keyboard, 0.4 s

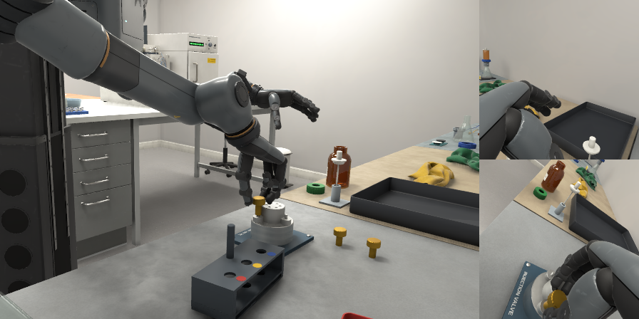R 45 241 772, -2 100 1, 79 1 61, 27, tips 17 25 124, 25 68 125, 6 69 125, -13 40 67. L 163 122 1129, 45 64 -63, -89 32 -31, 96, tips 17 13 122, 29 -106 123, 6 -107 125, -18 -107 121. Base. Camera 337, 1 21 98, 100 -4 0

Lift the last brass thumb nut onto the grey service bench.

R> d3 e47 x1
